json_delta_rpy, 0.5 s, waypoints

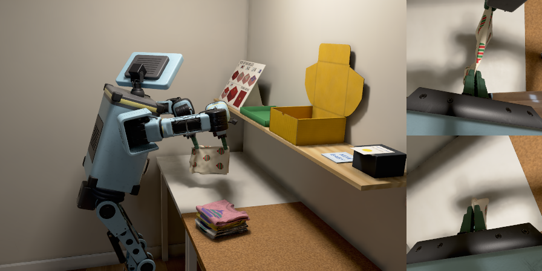R 524 -75 1043, 29 -1 -96, -34 -94 -9, 4. L 382 -17 1044, 36 -5 -93, -36 -93 -9, 3. Base. Camera -299 -1920 1636, 34 91 -25, 94 -35 1

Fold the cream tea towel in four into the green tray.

{"right": {"position": {"x": -7.0, "y": -18.7, "z": 50.0}, "rotation": {"roll": 7.1, "pitch": -7.6, "yaw": -15.8}, "grip": 0.05}, "left": {"position": {"x": 19.8, "y": 24.6, "z": 50.0}, "rotation": {"roll": 7.6, "pitch": -7.2, "yaw": -16.3}, "grip": 0.05}, "base": {"forward": -0.7, "left": -0.1, "turn_left": 0.0}}
